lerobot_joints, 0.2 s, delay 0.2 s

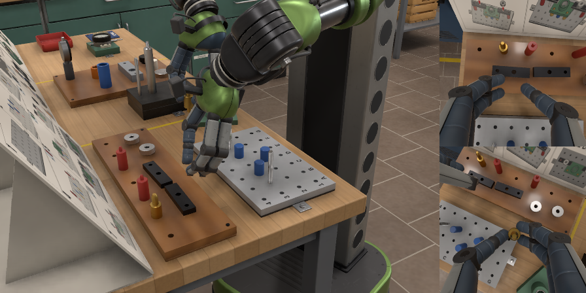R joints -29 -9 106 34 -65 92, 449 22 127, 43 8 -90, 19 -98 1, 10, tips 0 -14 145, 12 14 147, -12 13 147. L joints 2 6 83 45 -88 57, 561 142 83, 38 -14 -92, -36 -93 0, 23, tips 0 21 145, 12 -20 147, -12 -19 146. Torso joints 816. Base. Camera 1001 628 468, -63 -61 -48, -68 73 -3
{"right_j1.pos": -28.8, "right_j2.pos": -8.7, "right_j3.pos": 106.2, "right_j4.pos": 33.8, "right_j5.pos": -65.2, "right_j6.pos": 92.4, "right_grip.pos": 8, "right_thumb_x.pos": 0.0, "right_thumb_y.pos": -13.8, "right_thumb_z.pos": 145.3, "right_index_x.pos": 11.5, "right_index_y.pos": 13.8, "right_index_z.pos": 146.7, "right_middle_x.pos": -11.5, "right_middle_y.pos": 13.4, "right_middle_z.pos": 146.5, "left_j1.pos": 2.5, "left_j2.pos": 6.3, "left_j3.pos": 83.1, "left_j4.pos": 45.3, "left_j5.pos": -87.9, "left_j6.pos": 56.8, "left_grip.pos": 18, "left_thumb_x.pos": 0.0, "left_thumb_y.pos": 20.7, "left_thumb_z.pos": 145.5, "left_index_x.pos": 11.5, "left_index_y.pos": -20.0, "left_index_z.pos": 146.6, "left_middle_x.pos": -11.5, "left_middle_y.pos": -19.2, "left_middle_z.pos": 146.3, "t1.pos": 815.9, "forward.pos": 0.0, "left.pos": 0.0, "turn_left.pos": 0.0}

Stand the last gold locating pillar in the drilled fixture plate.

{"right_j1.pos": -46.4, "right_j2.pos": -8.1, "right_j3.pos": 104.0, "right_j4.pos": 23.8, "right_j5.pos": -55.1, "right_j6.pos": 108.9, "right_grip.pos": 0, "right_thumb_x.pos": 0.0, "right_thumb_y.pos": -10.0, "right_thumb_z.pos": 143.9, "right_index_x.pos": 11.5, "right_index_y.pos": 9.9, "right_index_z.pos": 145.7, "right_middle_x.pos": -11.5, "right_middle_y.pos": 11.4, "right_middle_z.pos": 146.1, "left_j1.pos": 2.1, "left_j2.pos": 18.6, "left_j3.pos": 64.5, "left_j4.pos": 46.5, "left_j5.pos": -84.2, "left_j6.pos": 49.4, "left_grip.pos": 18, "left_thumb_x.pos": 0.0, "left_thumb_y.pos": 20.7, "left_thumb_z.pos": 145.5, "left_index_x.pos": 11.5, "left_index_y.pos": -19.9, "left_index_z.pos": 146.6, "left_middle_x.pos": -11.5, "left_middle_y.pos": -18.7, "left_middle_z.pos": 146.2, "t1.pos": 815.9, "forward.pos": 0.0, "left.pos": -0.1, "turn_left.pos": 0.0}
